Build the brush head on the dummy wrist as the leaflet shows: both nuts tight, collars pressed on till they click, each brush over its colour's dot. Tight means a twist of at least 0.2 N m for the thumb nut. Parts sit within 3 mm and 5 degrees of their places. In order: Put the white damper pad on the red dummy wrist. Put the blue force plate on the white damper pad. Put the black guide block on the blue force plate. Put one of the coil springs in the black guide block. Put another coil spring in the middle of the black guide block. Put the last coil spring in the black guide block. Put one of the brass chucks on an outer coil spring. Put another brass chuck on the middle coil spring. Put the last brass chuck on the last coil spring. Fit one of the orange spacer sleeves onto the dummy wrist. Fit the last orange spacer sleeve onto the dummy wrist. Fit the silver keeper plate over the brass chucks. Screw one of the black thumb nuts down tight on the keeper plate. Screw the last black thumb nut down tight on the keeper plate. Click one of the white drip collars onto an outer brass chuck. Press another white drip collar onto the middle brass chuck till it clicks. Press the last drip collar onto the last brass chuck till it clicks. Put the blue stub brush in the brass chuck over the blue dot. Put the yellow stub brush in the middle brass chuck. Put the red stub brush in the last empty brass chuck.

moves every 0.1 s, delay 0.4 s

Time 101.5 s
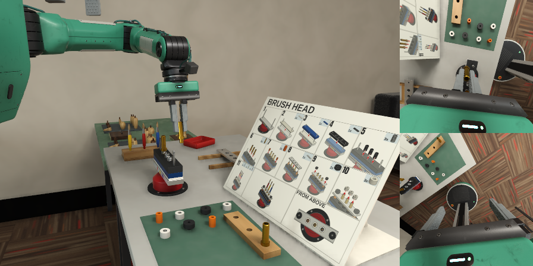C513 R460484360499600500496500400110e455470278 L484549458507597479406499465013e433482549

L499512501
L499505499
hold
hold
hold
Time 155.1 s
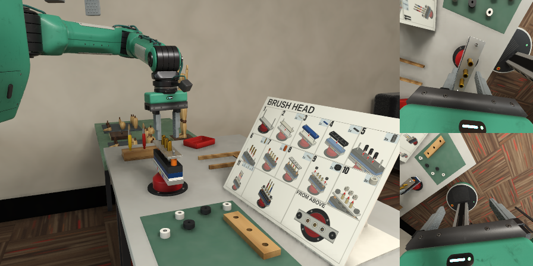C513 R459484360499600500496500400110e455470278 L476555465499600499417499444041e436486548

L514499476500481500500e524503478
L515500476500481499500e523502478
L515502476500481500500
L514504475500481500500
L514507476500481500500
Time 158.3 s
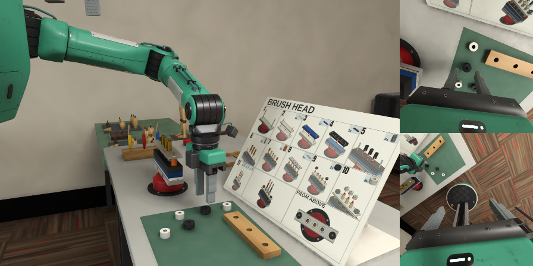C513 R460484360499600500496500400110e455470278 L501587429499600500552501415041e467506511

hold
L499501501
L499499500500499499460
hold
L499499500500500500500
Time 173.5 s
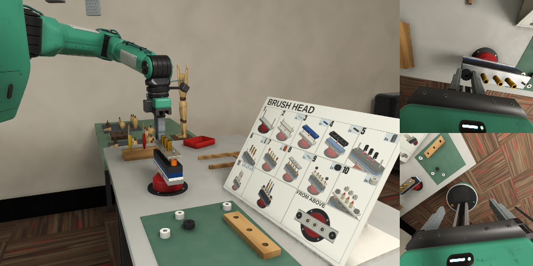C513 R460484360499600500496500400110e455470278 L467563488499600499527499404024e411488559

L499499500501557500500
L499499500501556500500e504497499
L499499500501557500500
L499499500501557500500
L499499500501556500500
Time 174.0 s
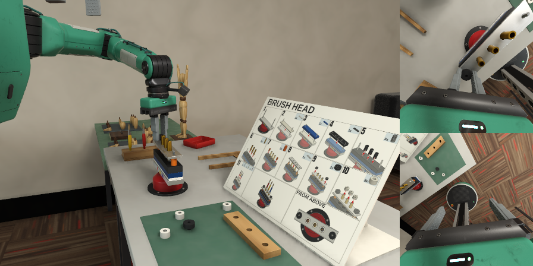C513 R460484360499600500496500400110e455470278 L467563488499600499430499428024e411488559

L499499500501556500500
L499499500500556500500e502497500
L499499500500557500500
L499499500500557500500
L499499500500557499500
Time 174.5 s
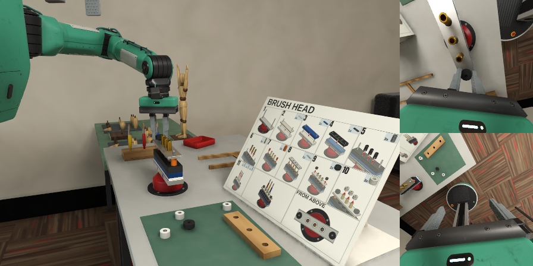C513 R460484360499600500496500400110e455470278 L467563488499600499406499534024e412487559

L499499500500556499500
L499499500500557500500e503498499
L499499499500557500500
L499499499500557500500
L499499499500552500500
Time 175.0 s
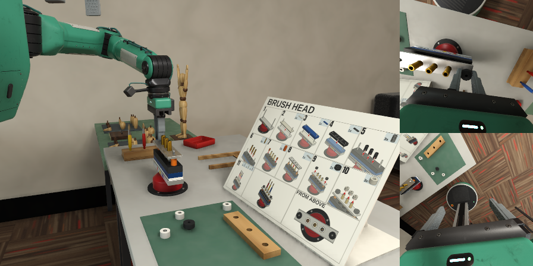C513 R460484360499600500496500400110e455470278 L467563488499600499472500596024e412487559

L499499499500534500500
hold
hold
hold
L499499499500500500514
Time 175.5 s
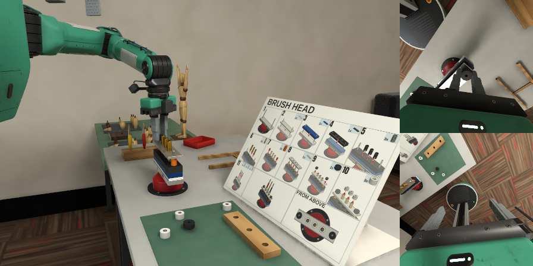C513 R460484360499600500496500400110e455470278 L467563488499600500567501574024e412486559

L499499499500500500510
hold
hold
L499499500500487500500
L499499500500465499500e501498500
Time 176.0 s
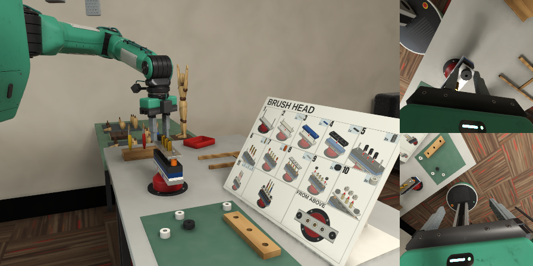C513 R460484360499600500496500400110e455470278 L467563488499600500569501573037e412487559

L499499499500449499500
L499498499500444500500
L499499499500443500500
L499499500500443500500e502498500
L499499500500444500500
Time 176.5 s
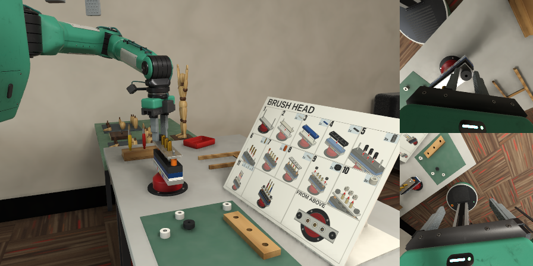C513 R460484360499600500496500400110e455470278 L467563488500600500531501595034e412486559

L499499499500444500500
L499499499500444500500
L499499499500443500500
L499499499500444500500
L498500499500444500500
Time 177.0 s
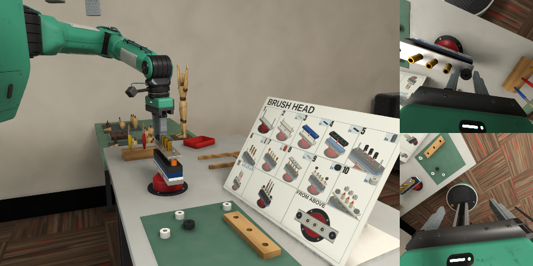C513 R460484360499600500496500400110e455470278 L467563488499600499442500581034e412486559

L499499500500443500500e503497499
L499499500500443500500
L500498499500444500500
L499499499500444500500
L499499499500443500500
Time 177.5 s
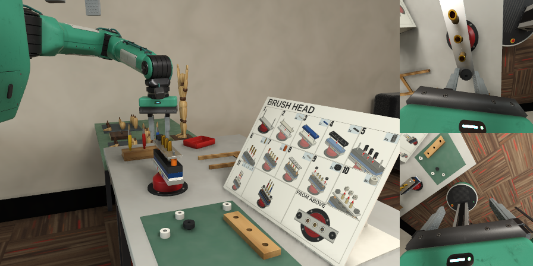C513 R460484360499600500496500400110e455470278 L467563488499600499402499479034e411487559

L499499499500443500500
L498499500500443500500
L499499500500444500500e502500499
L499499499500443500500
L499499499500444500500
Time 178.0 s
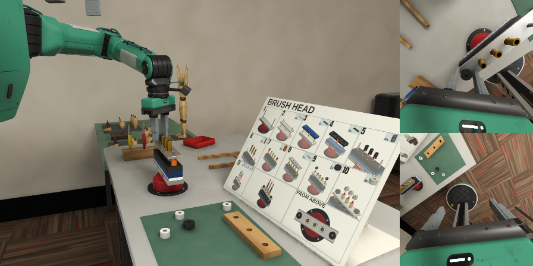C513 R460484360499600500496500400110e455470278 L467563488499600500469499405034e411488559

L499499499500443500500
L499499499500444499500e501500500
L499499499500444499500
L499499499500444500500
L499499500500443500500
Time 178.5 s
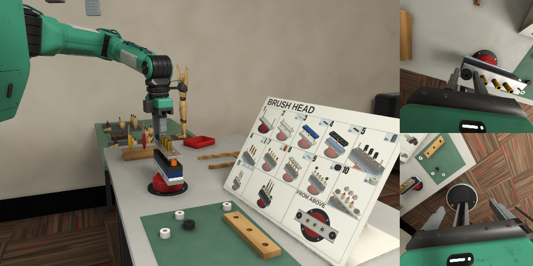C513 R460484360499600500496500400110e455470278 L467563488499600500567501425034e411489559

L499499500500444500500e501500500
L499499499500456500500
L499499499500478499500
hold
hold
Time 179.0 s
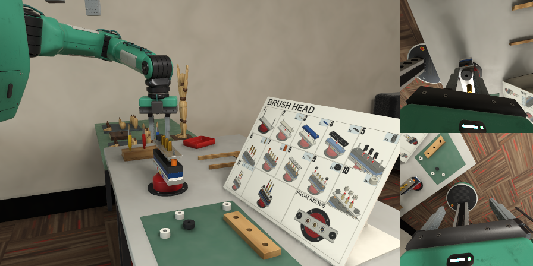C513 R460484360499600500496500400110e455470278 L467563488499600500600501510034e411489559

L499499499500500500466
hold
hold
hold
L499499499500513500500
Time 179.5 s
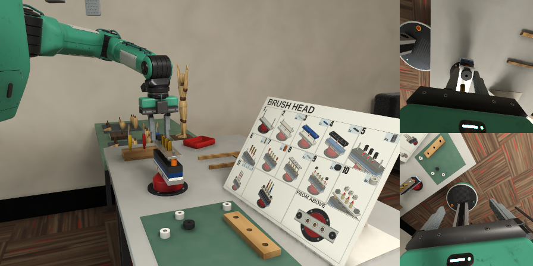C513 R460484360499600500496500400110e455470278 L467563488499600500592501539027e411489559

L499499499500535500500
L499499499500551500500
L499499499500555500500e503498499
L499499499500556500500
L499499499500557500500
L499499499500556500500
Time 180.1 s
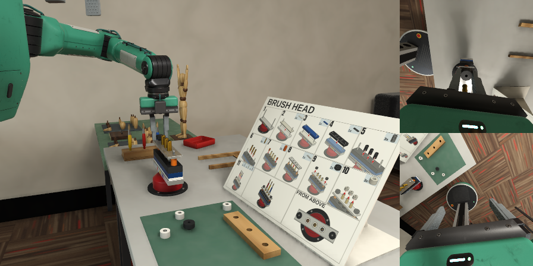C513 R460484360499600500496500400110e455470278 L467563488499600500600501506026e411489559

L498499499501557500500e504496499
L498499499501558500500
L498499499501558500500
L498499499501556500500
L498499499501557500500
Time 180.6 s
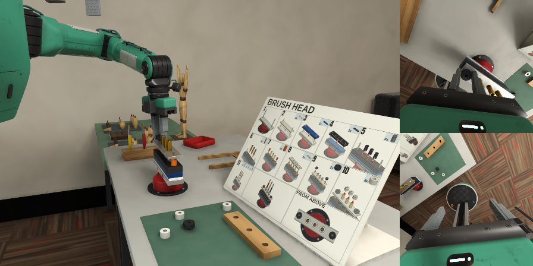C513 R460484360499600500496500400110e455470278 L467563488499600499556500417026e411488559

L498499500501557500500
L498499500501557500500
L499499500501556500500e504498499
L499499500501556500500
L499499500501556499500
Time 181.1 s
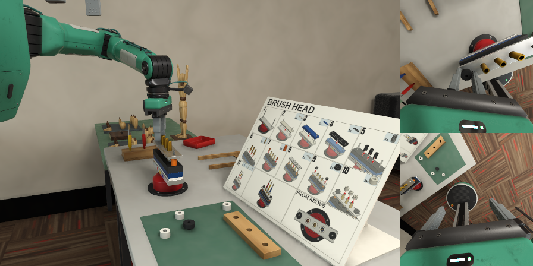C513 R460484360499600500496500400110e455470278 L467563488499600499465499406026e411488559

L499499500501557499500
L499499500501556499500e504496499
L499499500501556499500
L499499500500556499500
L499499500500557499500
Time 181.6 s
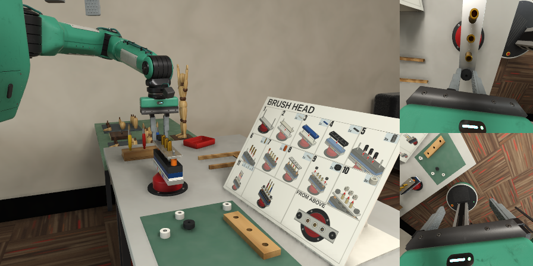C513 R460484360499600500496500400110e455470278 L467563488499600499400498494026e412487559

L499499500500557499500
L499499500500557500500
L499499500500557500500
L499499499500556500500e502498500
L499499499500556500500
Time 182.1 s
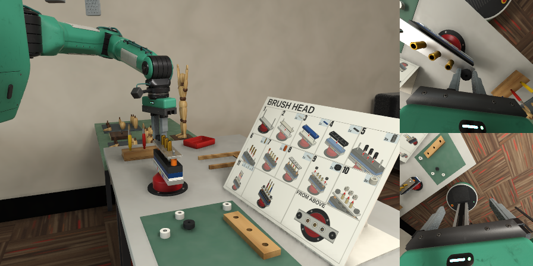C513 R460484360499600500496500400110e455470278 L467563488499600500444500583026e412487559

L499499499500557500500
L499499499500544500500
L499499499500521500500
L499499499500506500500
hold
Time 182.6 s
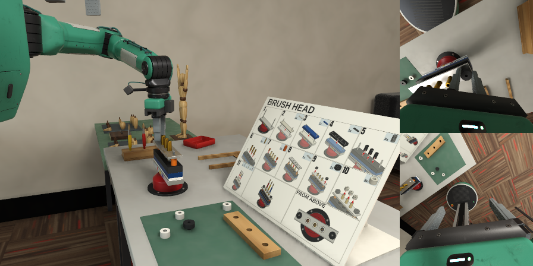C513 R460484360499600500496500400110e455470278 L467563488499600500545501589026e412486559

hold
L499499499500500500515
L499499499500500500508
hold
hold
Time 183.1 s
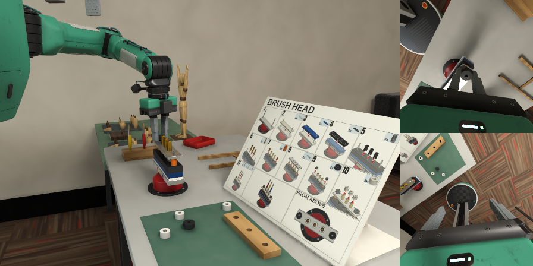C513 R460484360499600500496500400110e455470278 L467563488499600500569501573026e412487559

L499499500500487500500e502497500
L499499500500465500500
L499499499500449500500
L499499499500444500500
L499499499500444499500
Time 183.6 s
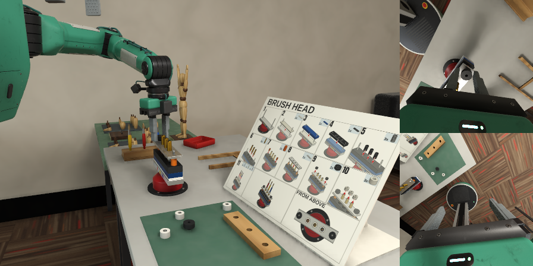C513 R460484360499600500496500400110e455470278 L467563488499600500568501574034e412487559

L499499500500443499500e501499500
L499499500500443500500
L499498499500444500500
L499499499500444500500
L499499499500444500500
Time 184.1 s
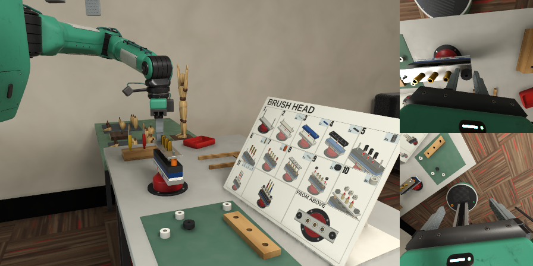C513 R460484360499600500496500400110e455470278 L467563488499600500469500595034e412487559

L499499499500444500500e502499500
L499499499500444500500
L499499500500444500500
L498500500500444500500
L499499499500443500500
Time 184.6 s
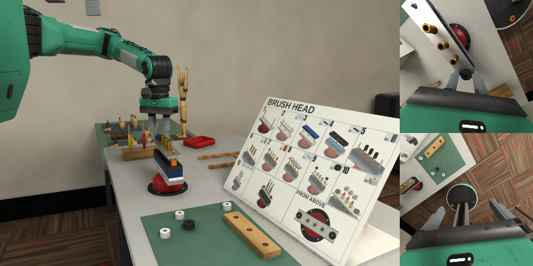C513 R460484360499600500496500400110e455470278 L467563488499600499405499531034e412487559

L499499499500443500500e503500499
L499499499500443500500
L499499499500444500500
L499499499500444500500
L499498500500443500500e502500499
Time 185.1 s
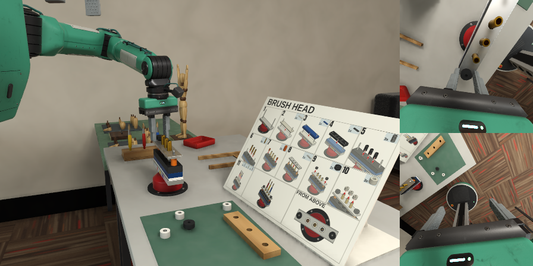C513 R460484360499600500496500400110e455470278 L467563488499600500433499426034e412488559

L499499500500443500500
L499499499500444499500
L499499499500444499500
L499499499500444500500e503500499
L499499499500444500500
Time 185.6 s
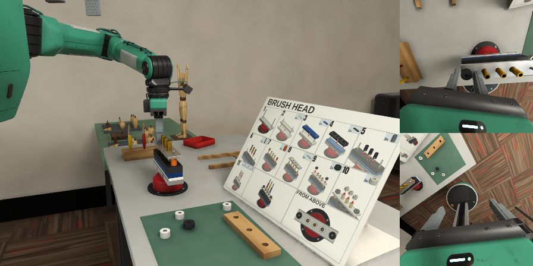C513 R460484360499600500496500400110e455470278 L467563488499600500520500402034e412488559

L499499499500443500500
L499499500500444500500
L499499500500443499500e501498500
L499499499500457499500
L499499499500478499500
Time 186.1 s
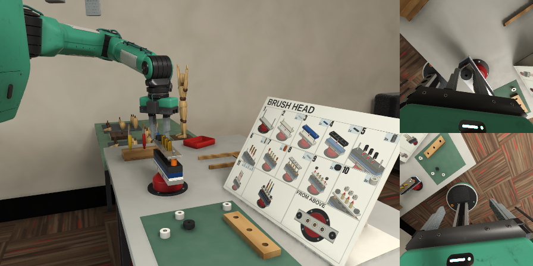C513 R460484360499600500496500400110e455470278 L467563488499600500595501468034e412488559

L499499499500494500500
hold
L499499499500500500466
hold
hold
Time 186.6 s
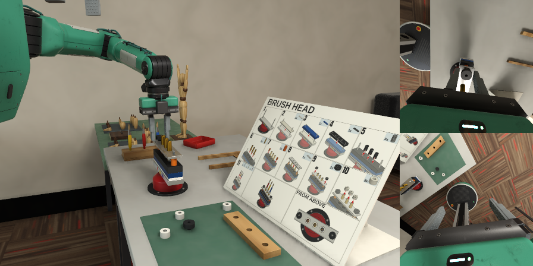C513 R460484360499600500496500400110e455470278 L467563488499600500592501538034e411488559

hold
L499499500500513500500
L499499500500535500500
L499499500500551500500
L499499500500556500500
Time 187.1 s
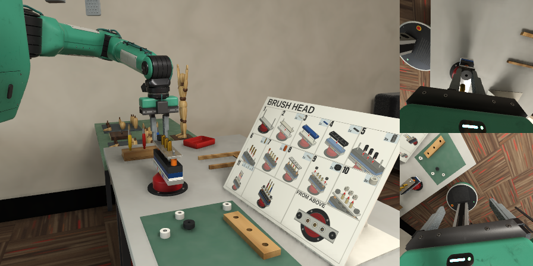C513 R460484360499600500496500400110e455470278 L467563488499600500592501539024e411488559

L499499500500556500500
L499499500500557500500e503497499
L499499500500557500500
L499499500500556500500
L499499500500556500500
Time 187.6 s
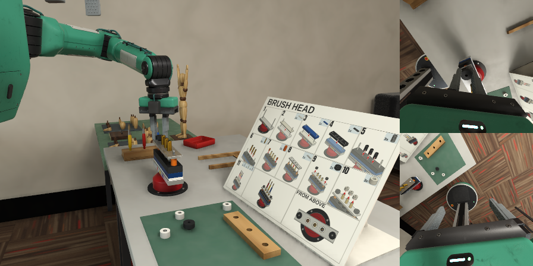C513 R460484360499600500496500400110e455470278 L467563488499600499590500456024e411489559

L499499499500557500500
L499499499500557500500e504496499
L499499499500556500500
L499499499500556500500
L499499499500556500500
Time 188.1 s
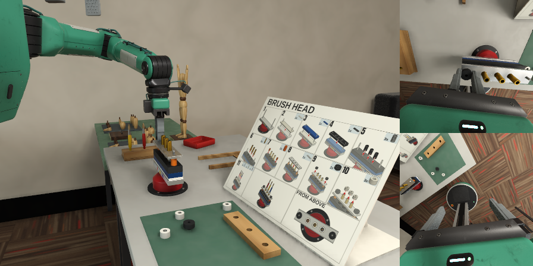C513 R460484360499600500496500400110e455470278 L467563488499600500505500400024e411488559

L499499499500556500500
L499499499500556500500
L499499499500557500500
L499499499501557500500e504497499
L499499499501556500500
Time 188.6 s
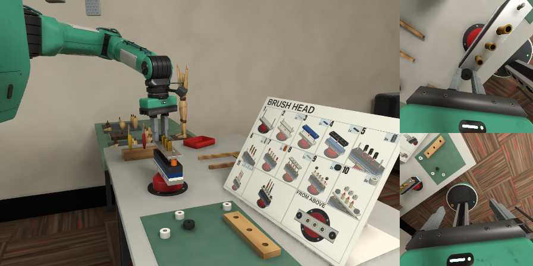C513 R460484360499600500496500400110e455470278 L467563488499600499423499436024e411487559

L499499499501556500500
L499499499500556500500
L499499499500557500500
L499499499501557500500e504498499
L499499499501557500500
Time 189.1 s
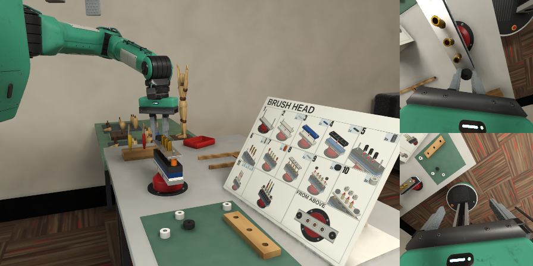C513 R460484360499600500496500400110e455470278 L467563488500600499406500535024e412487559

L499499499501557500500
L499499499501556500500
L499499499501556500500
L499499500501557500500e504497499
L499499500501545500500
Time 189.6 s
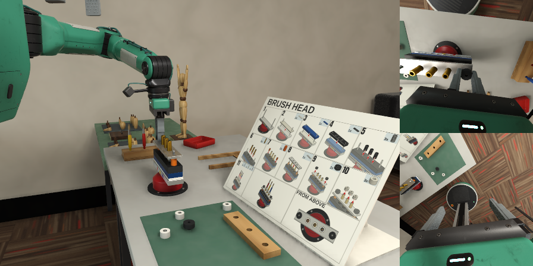C513 R460484360499600500496500400110e455470278 L467563488499600499483501599024e412486559

L499499500500522500500
hold
hold
L499499500500500500515
L499499500500500500510
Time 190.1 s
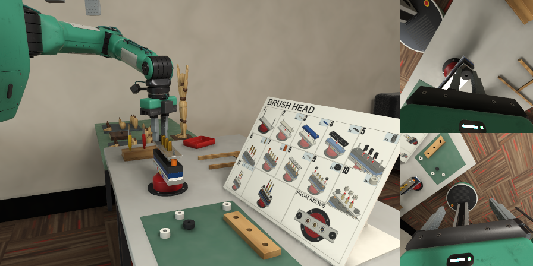C513 R460484360499600500496500400110e455470278 L467563488499600499569501573024e412486559

hold
hold
L499499499500496500500
L499499499500477500500
L499499499500456500500
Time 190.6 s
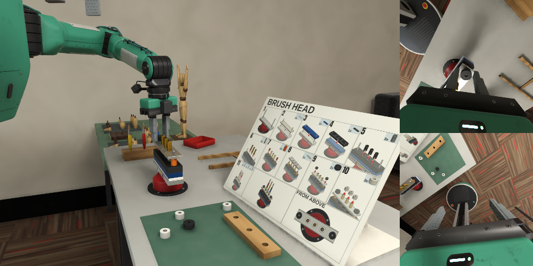C513 R460484360499600500496500400110e455470278 L467563488499600499569501572034e412486559

L498499499500446499500
L498499499501443500500e503499500
L499499499500443500500
L500499499500444500500
L499499500500444500500
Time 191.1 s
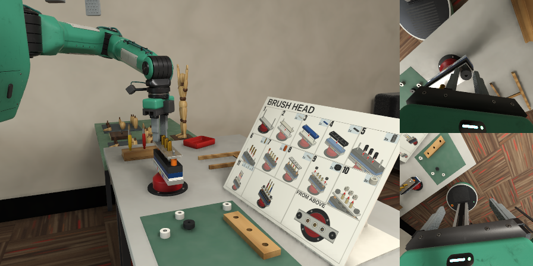C513 R460484360499600500496500400110e455470278 L467563488499600499522501598034e412487559

L499499500500443500500
L499499499500444500500e503499499
L499499499500443500500
L499499499500444500500
L499499499500444500500
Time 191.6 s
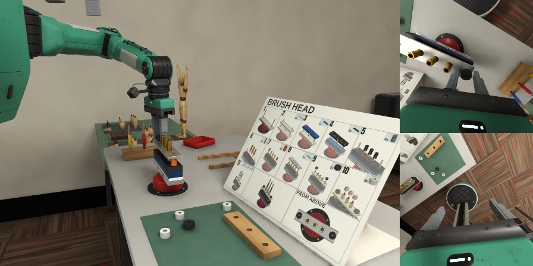C513 R460484360499600500496500400110e455470278 L467563488499600499434500575034e412487559

L499499499500444500500
L499499500500444500500e503498499
L499499500500443500500
L499499499500443500500
L499499499500443500500
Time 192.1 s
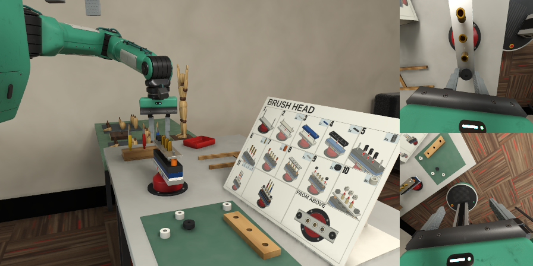C513 R460484360499600500496500400110e455470278 L467563488499600499402499480034e411487559

L499499499500444500500
L499499500500443500500
L498499500500443500500e501499500
L499499499500443500500
L499499499500444500500
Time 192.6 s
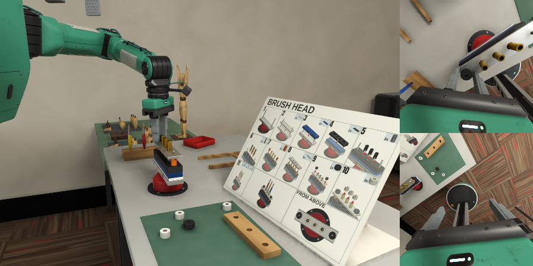C513 R460484360499600500496500400110e455470278 L467563488499600500478499402034e411488559

L499499499500444500500
L499499499500448500500
L499499499500466499500
hold
L499499500500498500500
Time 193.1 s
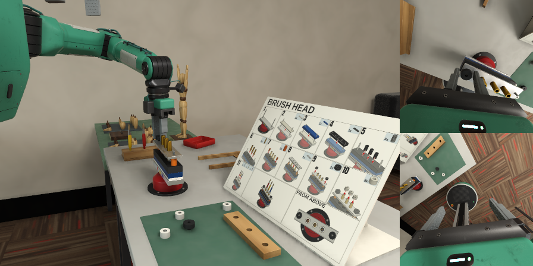C513 R460484360499600500496500400110e455470278 L467563488499600500573501432034e412488559

L499499499500500500466
L499499499
hold
hold
L499499499500504500500
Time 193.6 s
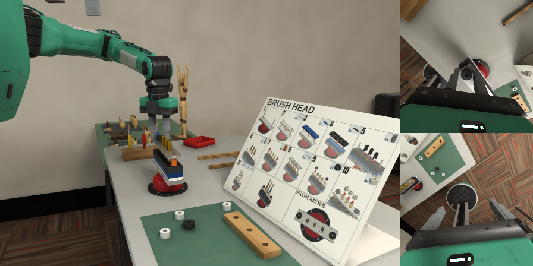C513 R460484360499600500496500400110e455470278 L467563488499600500590501457026e411489559

L499499499500521500500e502498500
L499499499500540500500
L499499499500549500500
L499499499500550500500
L498499499500551500500e503496499
L498499499500551500500
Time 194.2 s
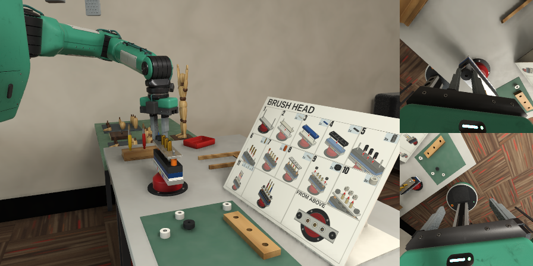C513 R460484360499600500496500400110e455470278 L467563488499600500584501446026e411489559

L498499499500550500500
L498499499500550500500
L499499499500550500500
L499499499501550500500
L499499500501551500500
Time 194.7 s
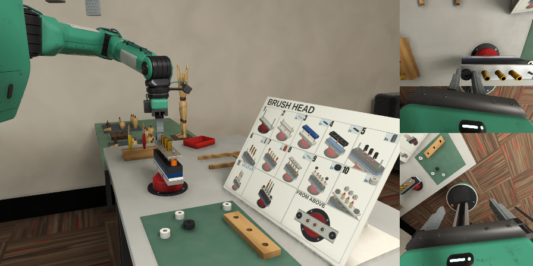C513 R460484360499600500496500400110e455470278 L467563488499600499508499400026e411487559

L499499500501552500500e504496499
L499499500501551500500
L499499499500550500500
L499499499500550500500
L499499499500551500500
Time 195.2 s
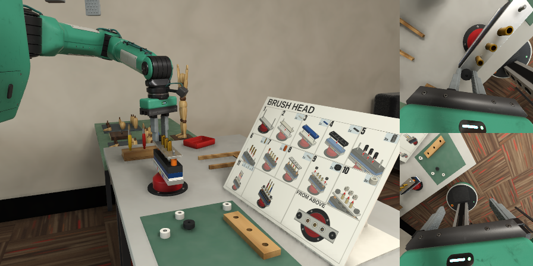C513 R460484360499600500496500400110e455470278 L467563488499600499425499434026e411488559

L499499499500552500500
L499499500500549500500
L499499500500532500500
L499499500500514500500
hold
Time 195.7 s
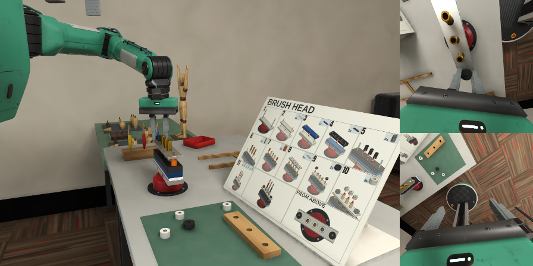C513 R460484360499600500496500400110e455470278 L467563488499600499404499529024e412487559

hold
L498499499500502500516
hold
hold
hold
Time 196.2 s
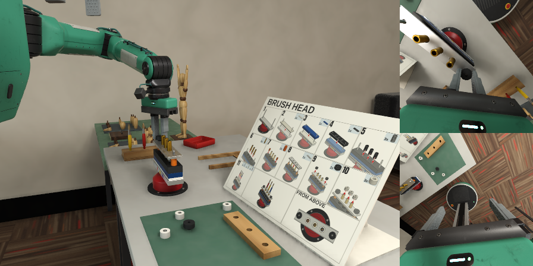C513 R460484360499600500496500400110e455470278 L467563488499600499421499561025e412487559

hold
hold
L500491499500497499500
L499483499500493499500
L499477498500488500500
